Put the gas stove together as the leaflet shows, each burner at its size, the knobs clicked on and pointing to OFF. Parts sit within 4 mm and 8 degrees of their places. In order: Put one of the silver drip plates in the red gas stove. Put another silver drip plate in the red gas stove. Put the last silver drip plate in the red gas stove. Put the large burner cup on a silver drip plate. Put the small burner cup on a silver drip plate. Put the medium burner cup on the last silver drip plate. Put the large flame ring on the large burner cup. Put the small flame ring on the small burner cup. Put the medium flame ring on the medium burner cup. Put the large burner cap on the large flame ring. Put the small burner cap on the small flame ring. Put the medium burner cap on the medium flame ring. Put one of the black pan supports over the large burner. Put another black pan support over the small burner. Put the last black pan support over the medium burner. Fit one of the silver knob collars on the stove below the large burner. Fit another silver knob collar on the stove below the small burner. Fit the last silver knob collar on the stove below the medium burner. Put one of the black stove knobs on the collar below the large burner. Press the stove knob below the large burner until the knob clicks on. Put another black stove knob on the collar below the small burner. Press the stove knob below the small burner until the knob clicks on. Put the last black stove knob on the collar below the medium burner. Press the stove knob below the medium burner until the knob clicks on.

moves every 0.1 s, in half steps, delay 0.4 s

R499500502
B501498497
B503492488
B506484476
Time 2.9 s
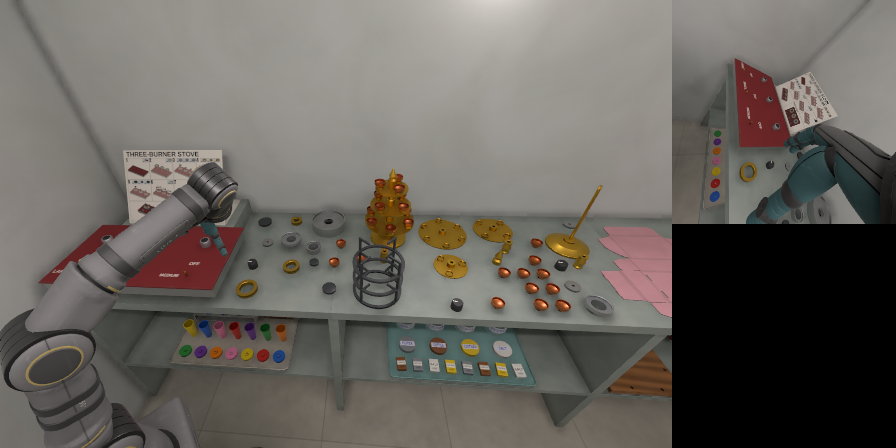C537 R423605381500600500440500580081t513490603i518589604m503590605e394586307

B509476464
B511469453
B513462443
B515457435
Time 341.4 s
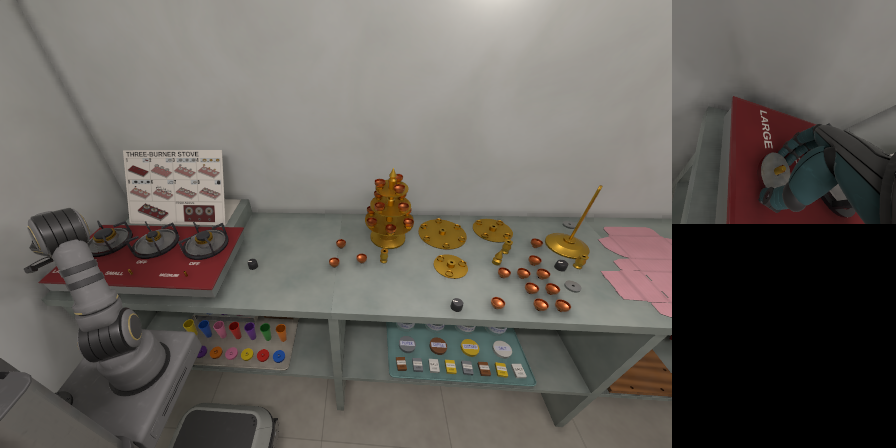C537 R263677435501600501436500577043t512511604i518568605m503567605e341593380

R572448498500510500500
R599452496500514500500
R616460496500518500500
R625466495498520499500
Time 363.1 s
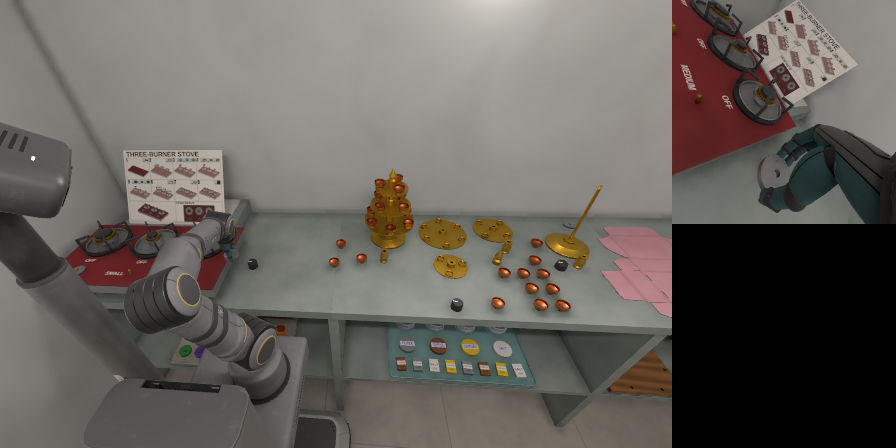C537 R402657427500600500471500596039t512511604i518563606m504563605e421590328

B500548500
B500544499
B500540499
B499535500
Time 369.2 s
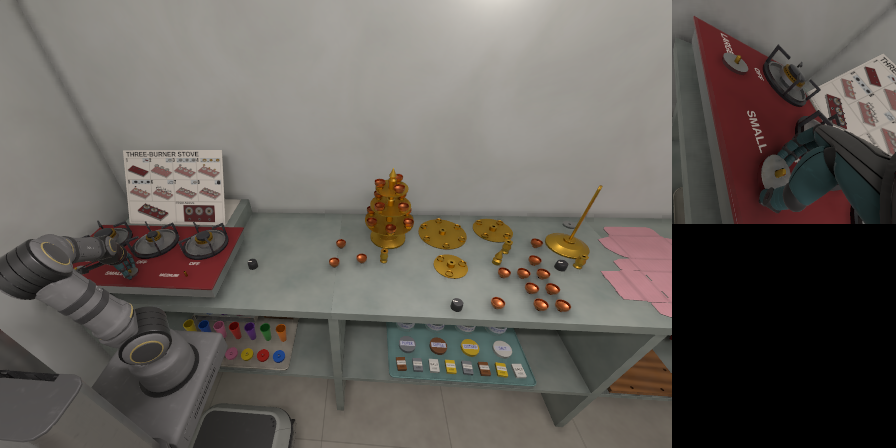C537 R312677430501600501458500591039t512511605i517563605m504563605e355589347

R502500501t500499500i500501500m500501500
Rt500499500i500502500m500502500
R502498501t500499500i500503500m500503500
R502496501t500498500i500503500m500503500
R503486502t500493500i500509500m500509500
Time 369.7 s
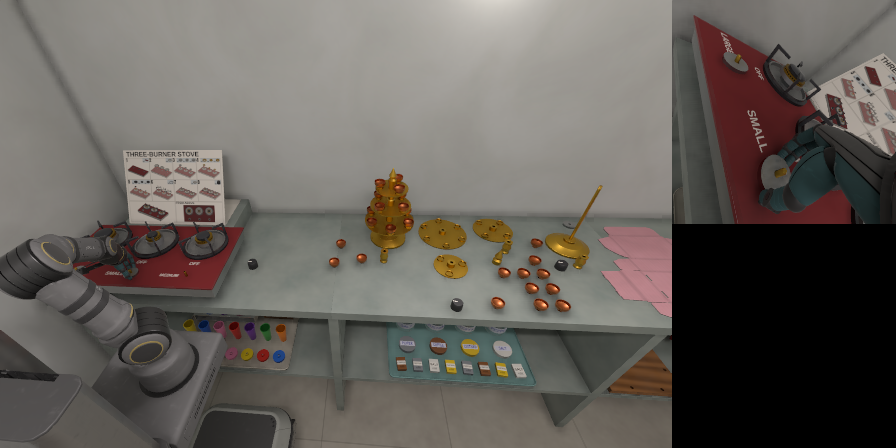C537 R312678430501600501458500591041t512510604i517563605m504563605e355589348

R504474501t501494500m500509500
R509450505t501497500i500507500
R517428508
R537418518
R556420528
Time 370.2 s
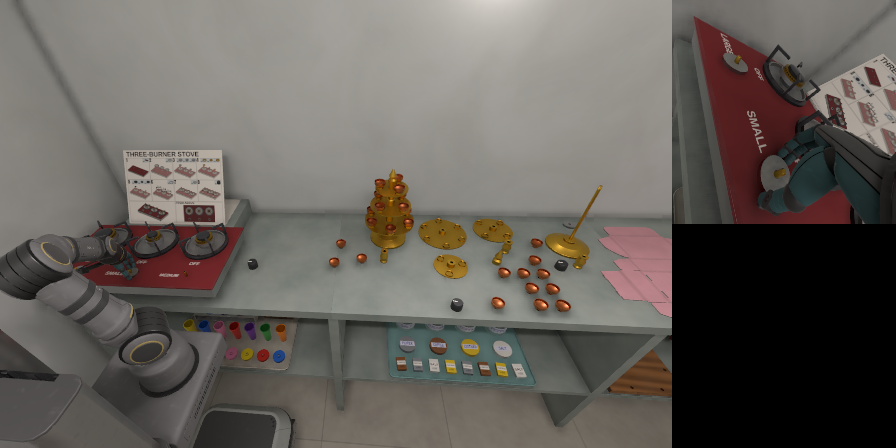C537 R312676430501600501458500591051t512506605i518570605m504570605e355589347

R578436540
R592454548
R605474553
R613488557500500500500
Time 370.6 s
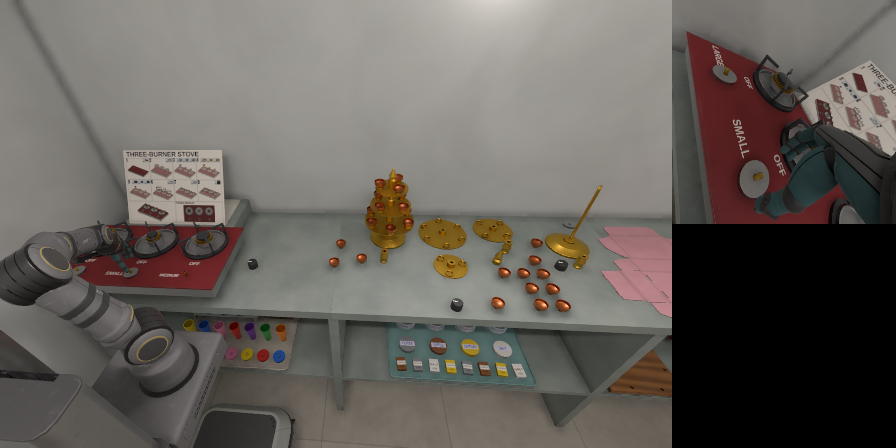C537 R315666431501600501458500591058t513504605i518574605m504575605e358588343

R618496560
R618500560
R618500560
R619500559
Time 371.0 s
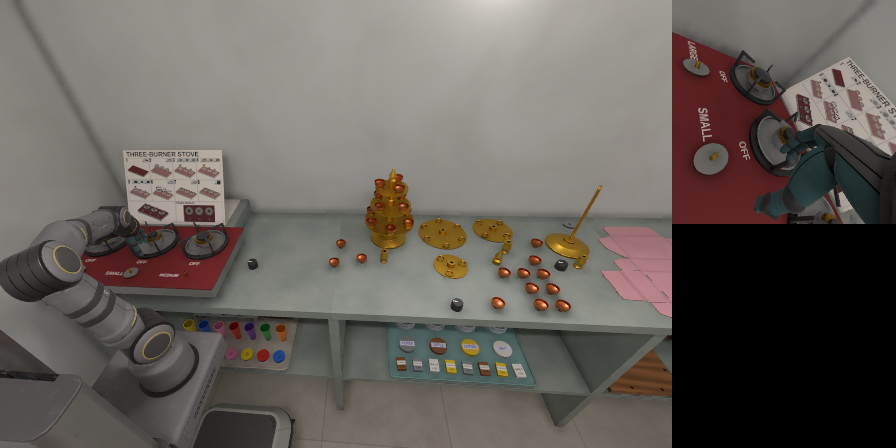C537 R330656439501600501458500591058t513504605i518575605m504575605e364587345

R619500559
R619500559
R618500560
R618500560
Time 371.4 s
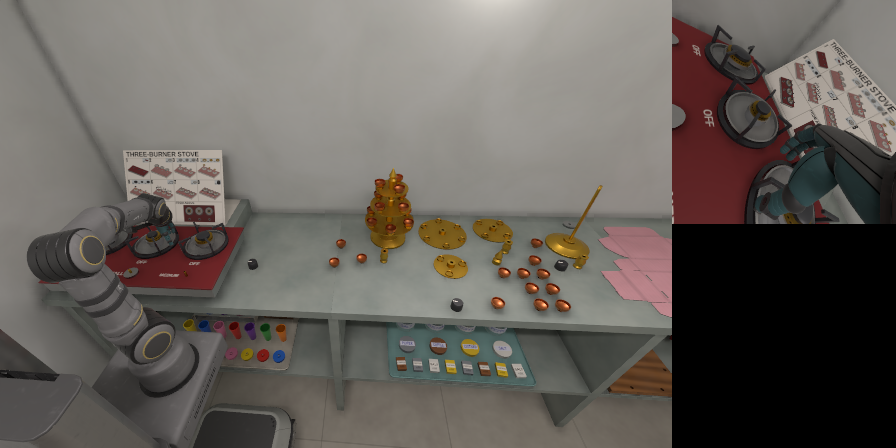C537 R351656450501600500458500591058t513504605i518575605m504575605e371585353

R618502560
R619502559e569528558
R616500559
R617500558
